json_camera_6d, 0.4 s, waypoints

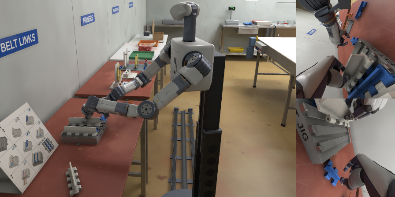R -309 94 1941, -11 57 82, -98 6 -17, 10, tips 14 29 125, 15 64 125, 6 44 74, -10 40 66, -21 39 59. L -387 131 1758, -55 72 43, -11 44 -89, 0, tips 15 -39 124, 16 -55 126, 7 -45 64, -10 -42 57, -22 -41 52. Base. Camera 848, 0 -93 -36
{"right": {"position": [-0.309, 0.094, 1.941], "rotation": [0.146, 0.821, -0.552, -0.983, 0.059, -0.172], "gripper": 0.010, "thumb": [0.014, 0.029, 0.125], "index": [0.015, 0.064, 0.125], "middle": [0.006, 0.044, 0.074], "ring": [-0.010, 0.040, 0.066], "little": [-0.021, 0.039, 0.059]}, "left": {"position": [-0.387, 0.131, 1.758], "rotation": [0.828, 0.536, 0.165, -0.110, 0.443, -0.890], "gripper": 0.000, "thumb": [0.015, -0.039, 0.124], "index": [0.016, -0.055, 0.126], "middle": [0.007, -0.045, 0.064], "ring": [-0.010, -0.042, 0.057], "little": [-0.022, -0.041, 0.052]}, "base": [0.000, 0.000, 0.000]}

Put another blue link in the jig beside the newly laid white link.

{"right": {"position": [-0.309, 0.094, 1.940], "rotation": [0.146, 0.821, -0.552, -0.983, 0.059, -0.172], "gripper": 0.010, "thumb": [0.015, 0.029, 0.125], "index": [0.015, 0.065, 0.125], "middle": [0.006, 0.044, 0.073], "ring": [-0.010, 0.041, 0.066], "little": [-0.021, 0.039, 0.059]}, "left": {"position": [-0.386, 0.132, 1.758], "rotation": [0.810, 0.561, 0.172, -0.108, 0.430, -0.896], "gripper": 0.000, "thumb": [0.016, -0.046, 0.122], "index": [0.017, -0.048, 0.123], "middle": [0.007, -0.045, 0.064], "ring": [-0.011, -0.042, 0.057], "little": [-0.021, -0.040, 0.053]}, "base": [0.000, 0.000, 0.000]}
